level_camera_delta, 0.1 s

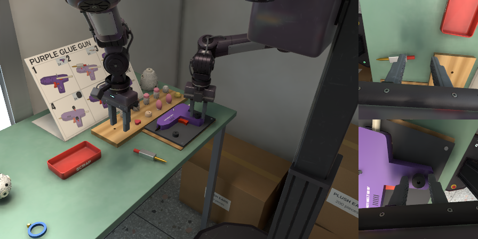R 112 653 1040, 0 100 0, 97 0 -22, 34. L -145 562 814, 0 100 0, -82 0 57, 42. Base. Camera 705, 3 55 84, 100 -6 0

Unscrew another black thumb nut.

R500500499500559500500 L500500500 B500500500
